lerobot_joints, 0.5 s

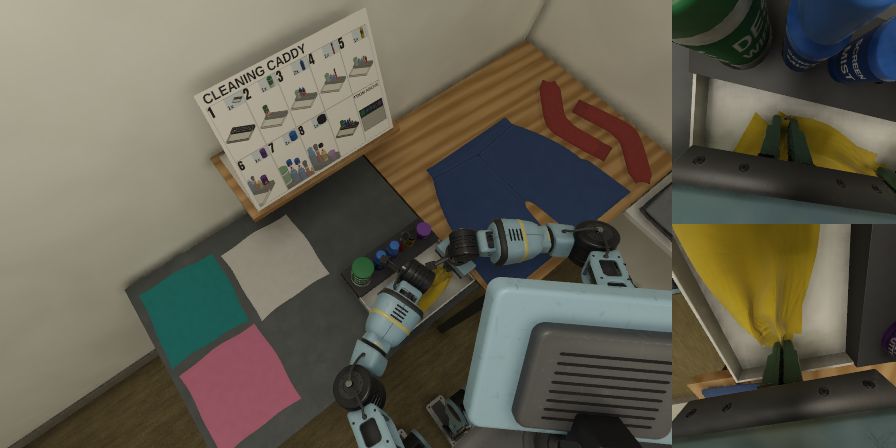R joints 84 51 -78 107 66 -87 -35, 456 -274 27, -2 -7 -100, 100 0 -2, 2. L joints 86 -8 -78 67 47 -89 71, 504 -103 28, 17 1 -99, 0 -100 -1, 11. Torso joints 416. Base. Camera 369 233 1210, 32 -24 -92, -60 -80 0
{"right_j1.pos": 84.4, "right_j2.pos": 50.9, "right_j3.pos": -78.3, "right_j4.pos": 106.7, "right_j5.pos": 66.0, "right_j6.pos": -87.2, "right_j7.pos": -34.6, "right_grip.pos": 2, "left_j1.pos": 85.6, "left_j2.pos": -7.6, "left_j3.pos": -78.1, "left_j4.pos": 67.3, "left_j5.pos": 47.2, "left_j6.pos": -89.0, "left_j7.pos": 71.0, "left_grip.pos": 10, "t1.pos": 415.8, "forward.pos": 0.0, "left.pos": 0.0, "turn_left.pos": 0.0}

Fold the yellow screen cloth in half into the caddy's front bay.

{"right_j1.pos": 86.1, "right_j2.pos": 51.5, "right_j3.pos": -77.1, "right_j4.pos": 109.6, "right_j5.pos": 67.1, "right_j6.pos": -89.9, "right_j7.pos": -33.5, "right_grip.pos": 0, "left_j1.pos": 86.8, "left_j2.pos": -7.2, "left_j3.pos": -76.8, "left_j4.pos": 70.9, "left_j5.pos": 48.0, "left_j6.pos": -92.4, "left_j7.pos": 72.5, "left_grip.pos": 5, "t1.pos": 416.0, "forward.pos": 0.1, "left.pos": 0.1, "turn_left.pos": 0.0}
